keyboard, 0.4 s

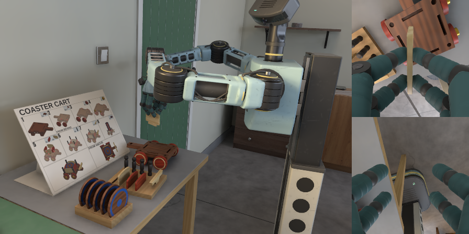R -70 375 1419, -1 100 1, 56 0 83, 47, tips 19 -32 131, 19 32 131, -19 31 131, -19 -31 131. L -74 320 1118, 0 100 -1, 72 1 69, 0, tips 18 7 130, 19 -8 130, -19 -8 130, -19 7 130. Base. Camera 533, 2 28 96, 100 -5 0

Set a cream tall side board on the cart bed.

R> x1 L> d25 f50 w44 q17
